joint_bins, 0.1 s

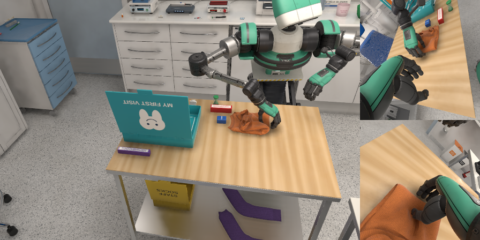R joints 87 60 -77 112 100 -63 -36, 474 -130 820, 0 -6 -100, 13 99 -6, 35, tips 15 23 124, 21 72 125, 4 73 125, -13 70 122, -28 73 109. L joints 111 62 -84 129 101 -61 0, 412 74 938, -1 0 -100, -37 93 1, 37, tips 14 -21 124, 21 -73 125, 4 -73 125, -13 -74 122, -28 -76 109. Torso joints 156. Base. Camera 1619 -419 1739, -78 -9 -62, -7 100 -6

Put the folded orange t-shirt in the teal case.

128 129 128 129 128 128 128 78 128 126 129 128 129 128 128 128 128 128 128 128 128 128 128 128 128 128 128 128 128 128 98 128 128 128 128 128 128 128 128 128 128 128 128 128 128 128 128 128 128 128
